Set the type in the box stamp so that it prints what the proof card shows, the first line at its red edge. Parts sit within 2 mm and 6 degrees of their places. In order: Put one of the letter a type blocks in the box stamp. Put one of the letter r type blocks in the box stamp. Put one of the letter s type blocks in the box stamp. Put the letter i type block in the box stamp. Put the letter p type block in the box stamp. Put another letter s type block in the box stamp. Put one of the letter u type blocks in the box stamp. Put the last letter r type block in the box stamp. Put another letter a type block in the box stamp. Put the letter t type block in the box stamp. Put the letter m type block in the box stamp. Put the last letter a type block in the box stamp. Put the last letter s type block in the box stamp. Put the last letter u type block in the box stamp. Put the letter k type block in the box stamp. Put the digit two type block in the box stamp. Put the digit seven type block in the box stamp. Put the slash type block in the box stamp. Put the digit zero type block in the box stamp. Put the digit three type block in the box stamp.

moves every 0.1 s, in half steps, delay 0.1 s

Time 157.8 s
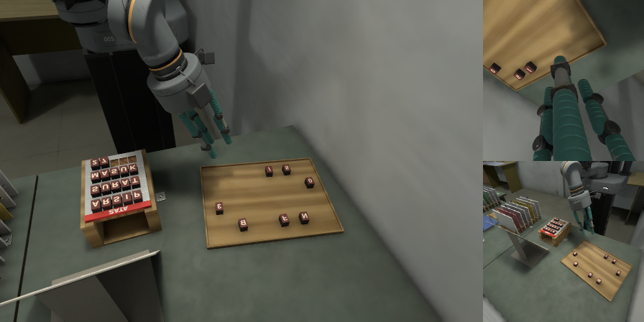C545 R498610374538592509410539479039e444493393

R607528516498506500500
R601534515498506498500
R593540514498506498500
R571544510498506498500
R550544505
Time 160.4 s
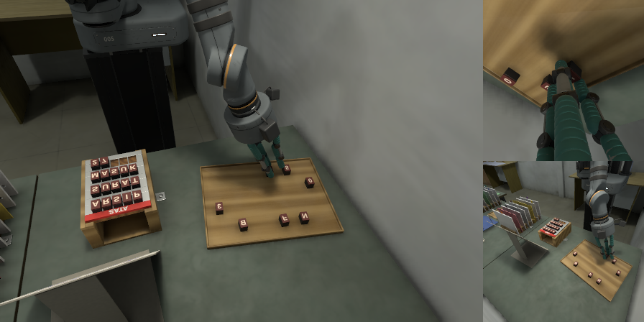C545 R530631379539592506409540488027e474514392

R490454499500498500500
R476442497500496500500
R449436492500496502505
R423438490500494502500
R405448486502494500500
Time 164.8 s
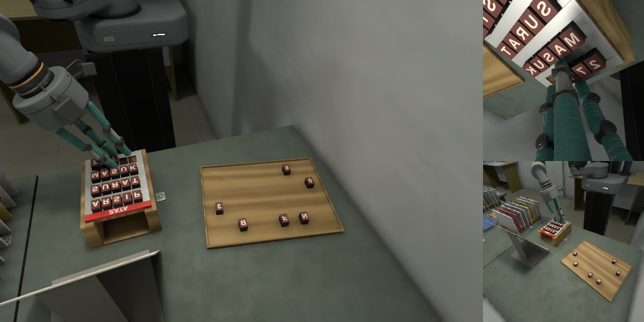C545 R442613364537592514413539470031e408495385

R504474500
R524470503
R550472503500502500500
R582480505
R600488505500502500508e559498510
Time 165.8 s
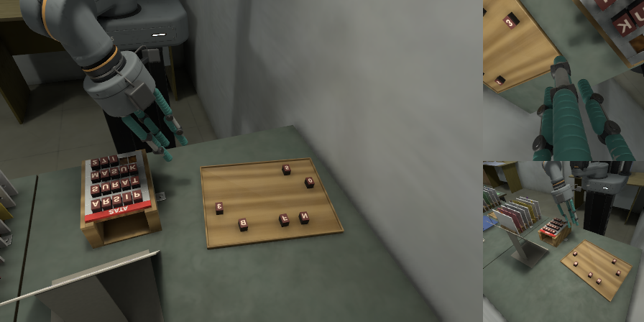C545 R472606366537592513412539472039e429492390

R606506505498502498500
R606506505498504498500
R608510504
R608512504
R606514505500504500500
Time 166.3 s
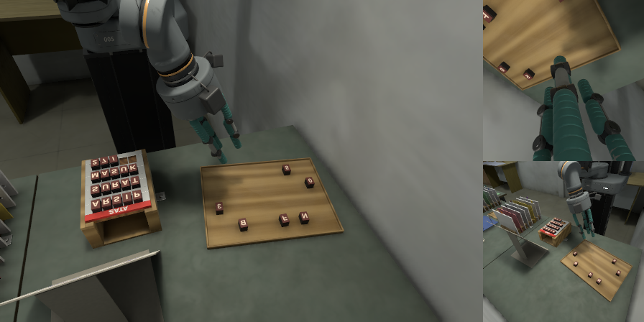C545 R503608368537592512412539474039e449497390

R604516505
R604518505498504498500
R604522503
R602526503
R600534505498502500500
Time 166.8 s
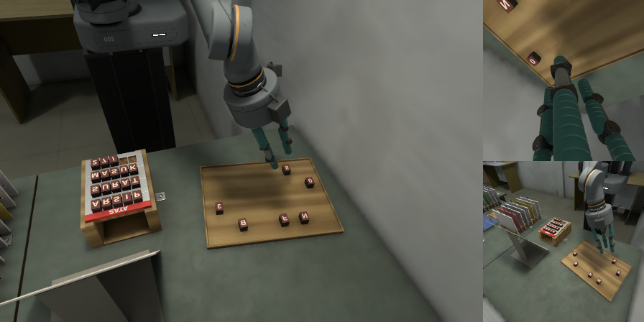C545 R529612370537592511411539477039e470506391

R592538504496504500500
R572540502496504498500
R548540501498504498500
R524534499
R510524497498502498500
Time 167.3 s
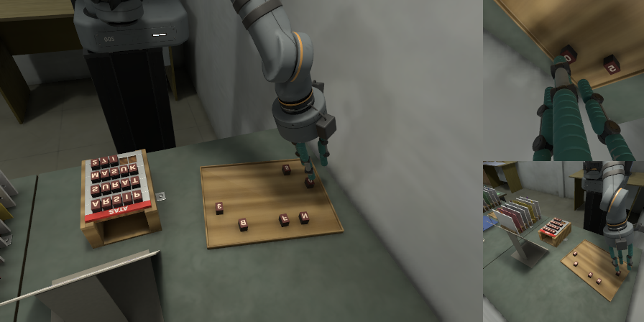C545 R553623372537592510410538478039e487520393

R502512496
hold
hold
R500514496
R501528492502498498500
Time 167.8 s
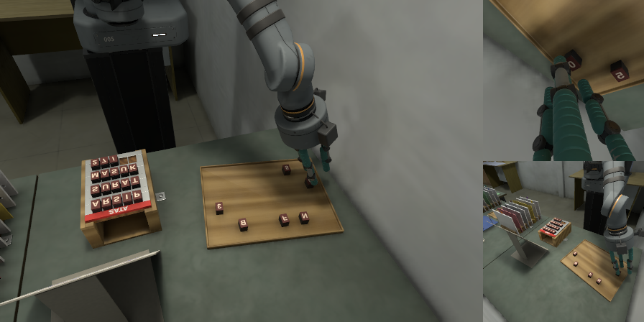C545 R554626372538592509410539479039e488522393

R501528494
R500518496
hold
R500502500
hold
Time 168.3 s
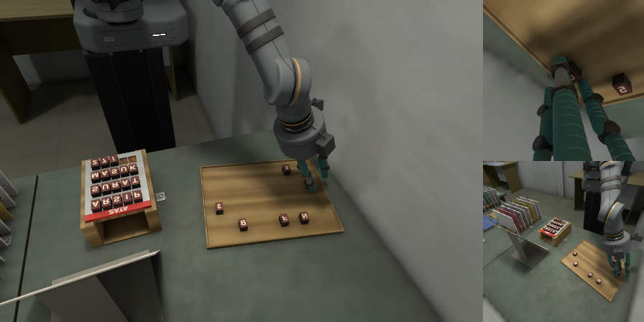C545 R555631371539592510411540479039e489527391

R500502500500500500486
hold
hold
hold
hold
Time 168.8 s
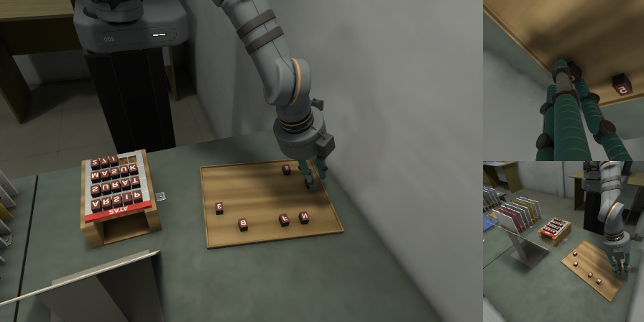C545 R555632371539592510411540479029e489527391

hold
R500486500500500500495
R498472500
R488456501
R474444499
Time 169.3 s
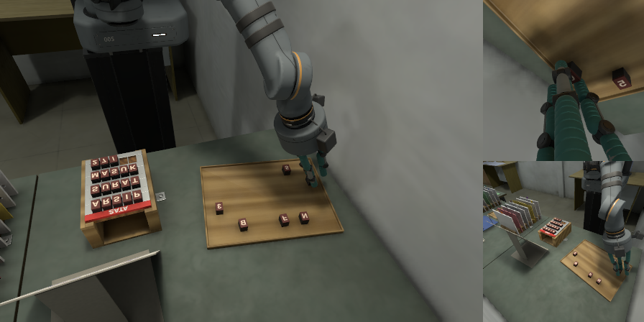C545 R554628371539592510411540479027e488525392

R448440498502496502505
R424442498502496502500
R410452496502496500500
R402462497502496500500
R398470499502496502500
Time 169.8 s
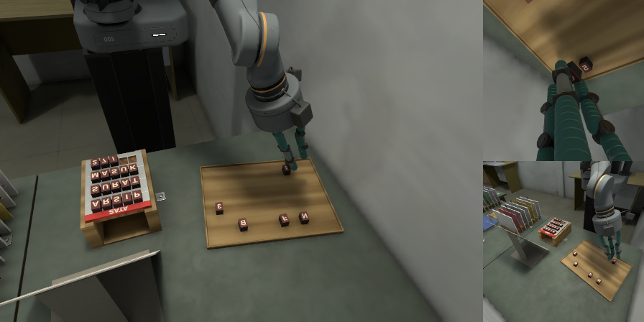C545 R537613370539592510411540476026e475509392

R398476499502496502500
R396480497502496502500
R396482497502496500500
R394486497502496500500
R394488497502496502500
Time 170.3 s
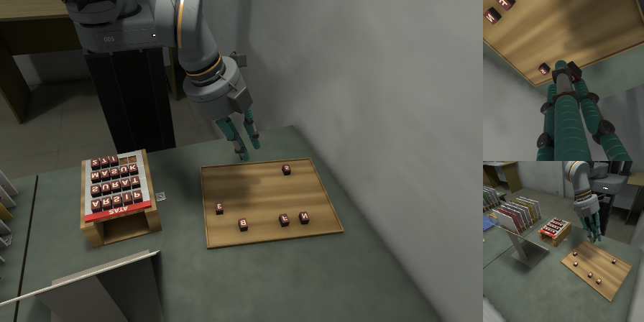C545 R509607369538592511412540474026e455498391

R396490497502496502500
R396494497502496502500
R394496497502496500500
R392496498500496500500
R394498499500496502500
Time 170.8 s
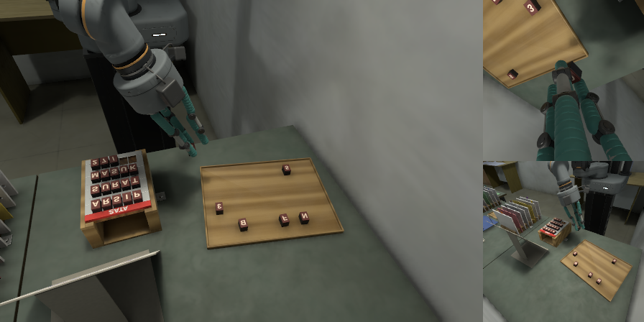C545 R481604367538592513413540471026e435492391

R396502499
R398506497502496502500
R402508495
R416510497500496500500
R436512499
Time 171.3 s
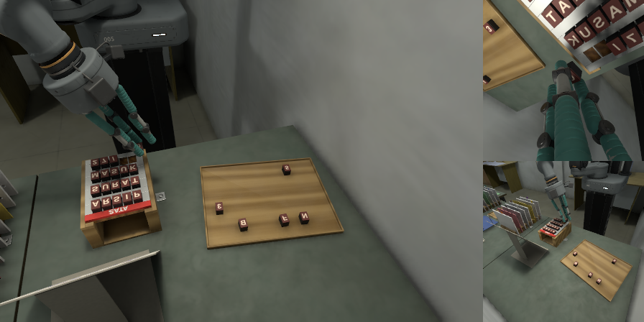C545 R454605366537592514414540469026e417490391

R460514500500498502500
R480514498
R492510499
hold
hold
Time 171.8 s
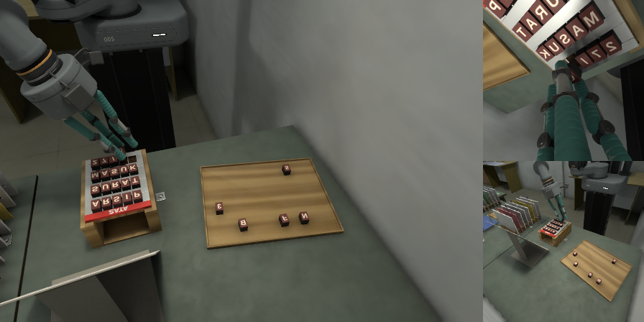C545 R446608366537592514414539467026e411492389

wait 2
R500502500
R500506500
R500510498
R500512498
R500512500
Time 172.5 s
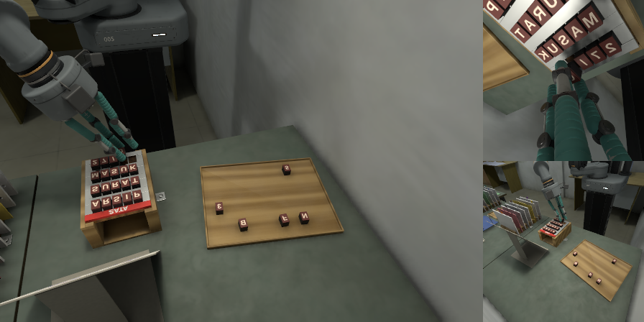C545 R446609366537592514414539467026e411493388

R500512500
R500512500
R500512500
R500508500
hold
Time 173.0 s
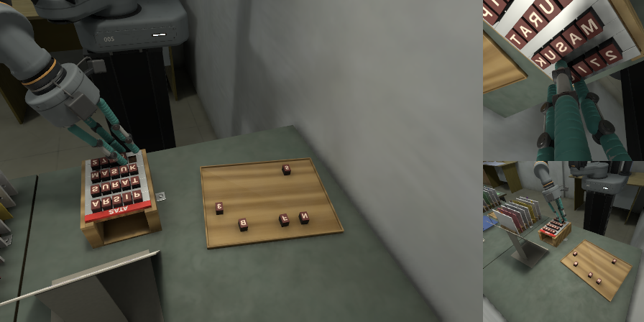C545 R446613366537592514414539467026e411494386

hold
R500500500500500500510
R500500500500500500504
hold
hold
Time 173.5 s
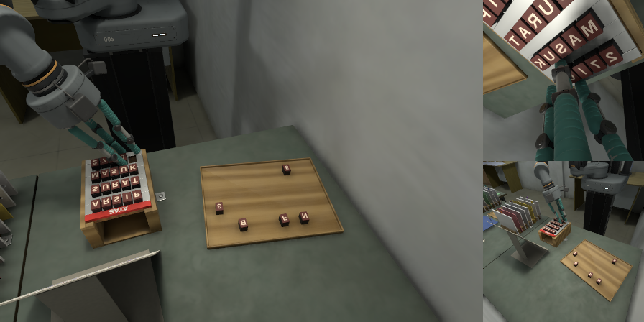C545 R446613366537592514414539467030e411495385

hold
hold
R500488500
R502476500
R517466496500502500500
R537466490502504500500
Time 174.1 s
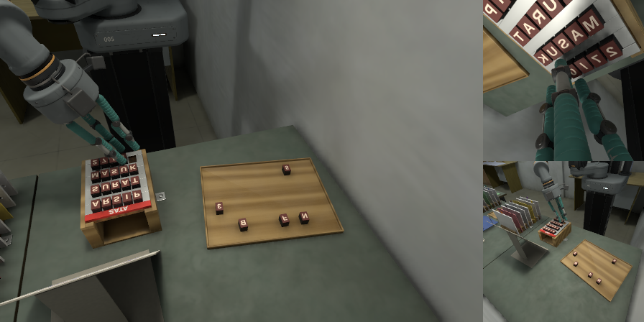C545 R447610366537592514414539467031e411493387

R565474479500506500500
R585486473500506500508
R594498470500506500500
R594508470500508500500
R592516470498508500500
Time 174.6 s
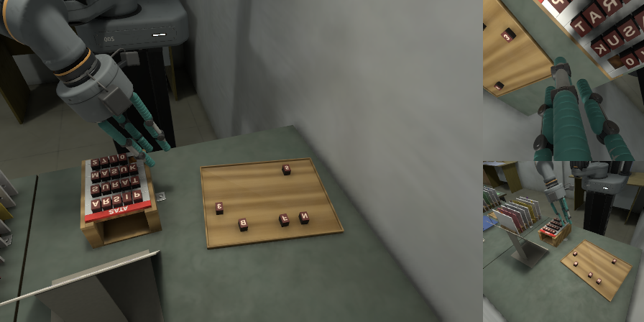C545 R466605360537592512412539472038e422493388

R592520470498508500500
R592528470498508498500
R588536471498506498500
R577546474498506500500
R567554477498508500500
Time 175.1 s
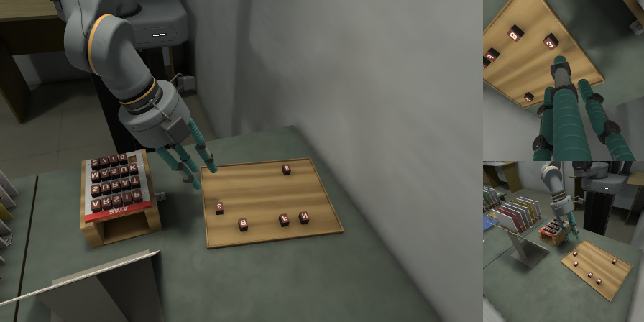C545 R488612353538592510411539477038e440501381

R548556481498508498500
R530550487498508498500
R513536493496508500500
R504524498
R500512498
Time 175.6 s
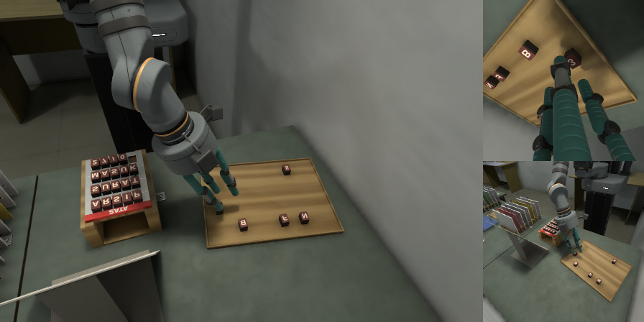C545 R500625350538592507409539483039e451512376

hold
hold
hold
R500512498502500498500
R501526494
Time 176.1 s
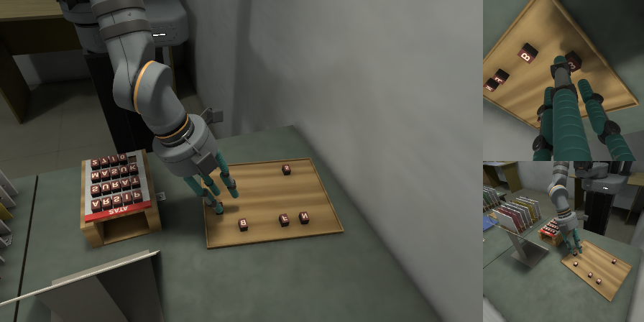C545 R500626349538592506409539483039e451513376

R499526494502500498500
R498516498
R500506500
R500502500
hold
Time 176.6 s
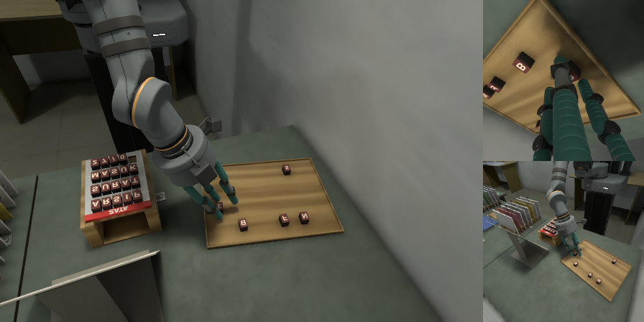C545 R500631349539592508410540484039e451517374

R500500500500502500486
R500500500
R500500500500500500500
hold
hold
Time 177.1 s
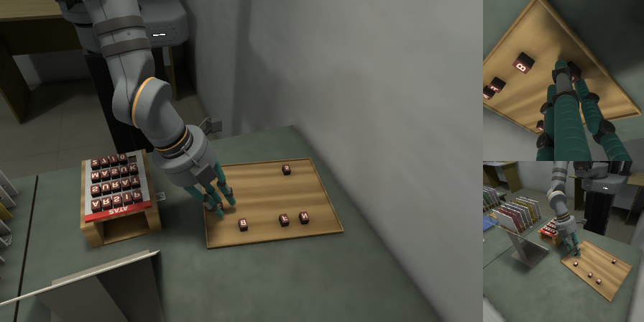C545 R500631349539592508410540484027e451517374

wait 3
R500494500500500500495
R500486500
R500478500
R498470502500498500500
R496462504494488503505
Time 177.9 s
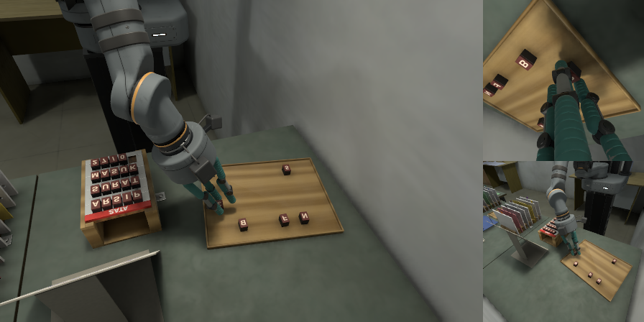C545 R500629349539592508410540484027e450515374

R489458509489476505500
R483456512483462508500
R474460515479450510500
R470466519476436514500
R464470520474428515500
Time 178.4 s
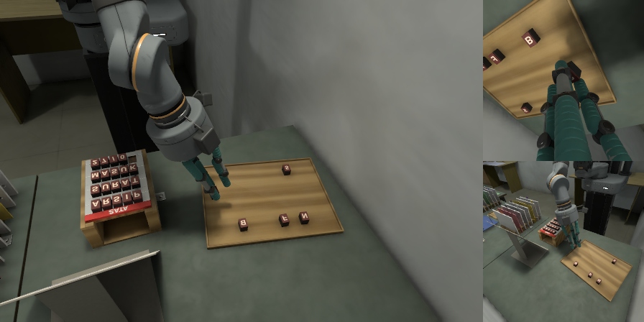C545 R497618350534594506414534462026e448505381

R460474520476424518500
R455476521478422518500
R453480521480422520500
R451482521482420520500
R452484519486420521500
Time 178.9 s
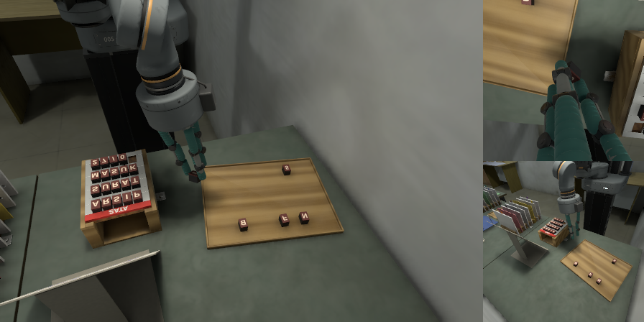C545 R485610356517599501463507407026e446497389

R450486519490420521500
R448488519492420521500
R448490517493420523500
R448490517497420524500
R448492515499422524500
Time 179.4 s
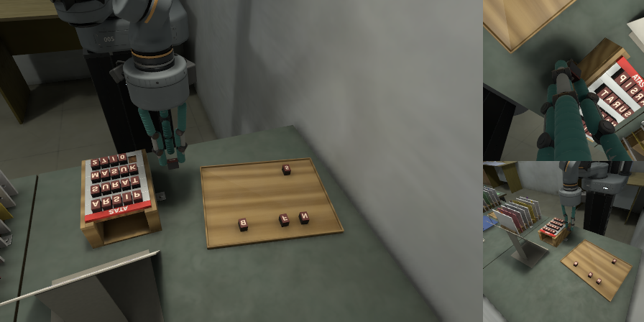C545 R471606360500600496536496407026e443492395

R450494515503422525500
R450496513505422527500
R450496513507422527500
R452498513509422527500
R455502511513424528500
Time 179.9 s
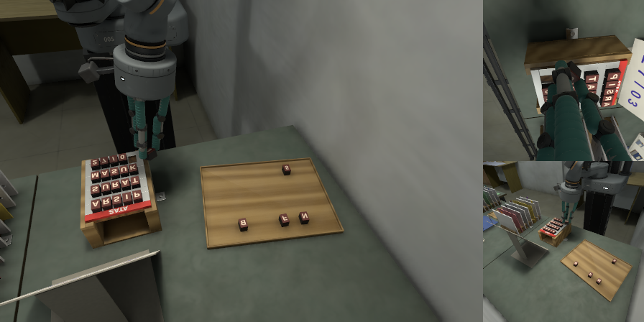C545 R458605364482598492589512455026e442490399

R459506510515426528500
R467510509516436524500
R477512506514446520500
R488512503510460515500
R496510500509472511500
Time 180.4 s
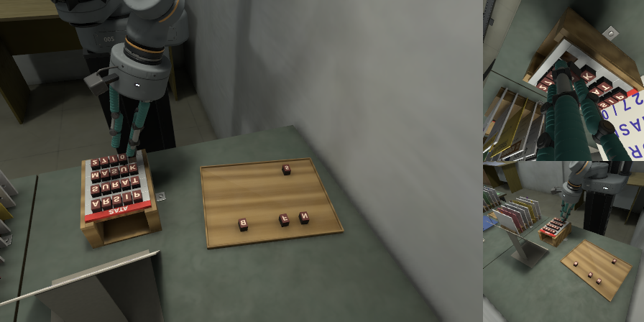C545 R448606366468594488593533514026e446490399

R500506500505486507500
hold
hold
hold
R500504500500500500500
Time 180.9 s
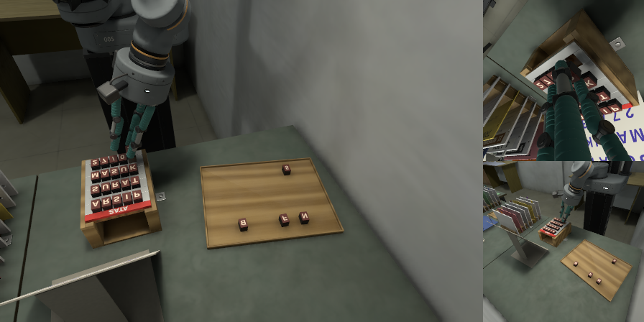C545 R447608366463592487587539532026e448492399

R498510500
R498512500
R500512500500498500500
R500510500
R500510500
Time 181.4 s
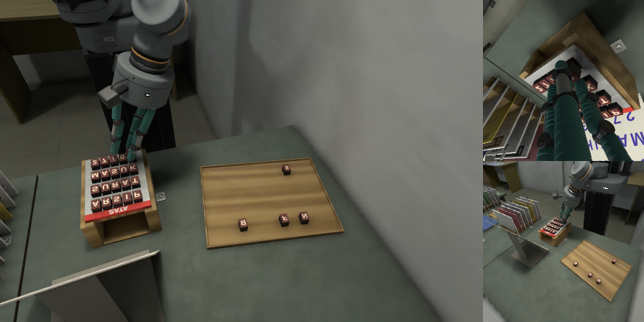C545 R447610366463592487586539532026e449493398

R500512500
R500512500
R500508502
hold
hold
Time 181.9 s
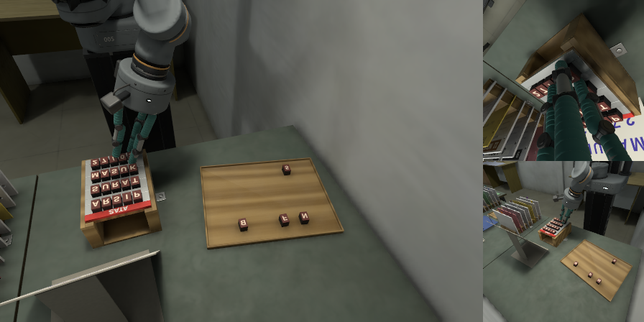C545 R447613366463592487586539532026e450495397

R500500500500500500510
R500500502500500500504
Re494504501
R500500500
hold
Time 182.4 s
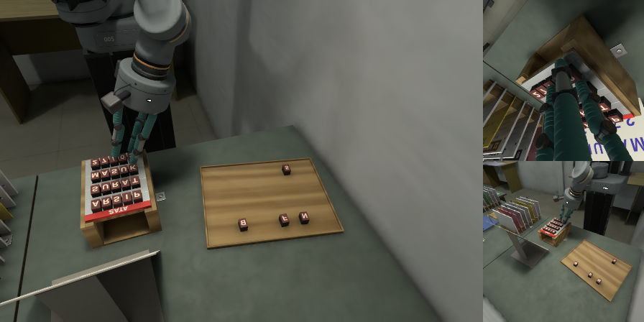C545 R447613366463592486586539532031e450495397

hold
hold
hold
hold
R500488500
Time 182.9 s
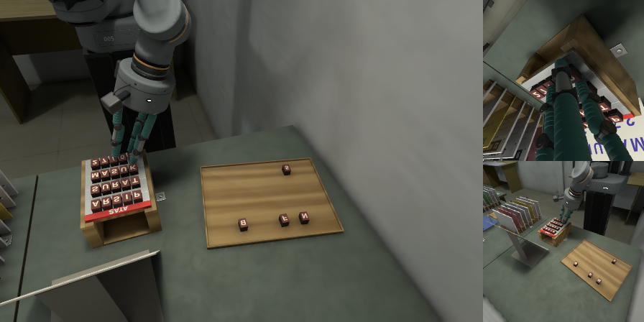C545 R447613366463592486586539532031e450495397

R500476500
R500458498
R503444490
R511436471
R517434452500500502540
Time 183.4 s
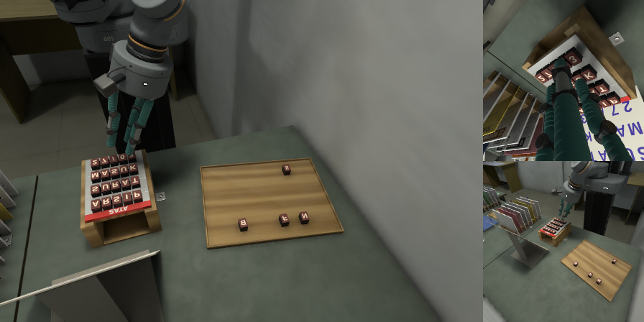C545 R447604365464592486586539532031e446490400

R523442436500500502540
R526454430500500502540
R521464438500500500540
R515468451500500500540
R509474471500500502540
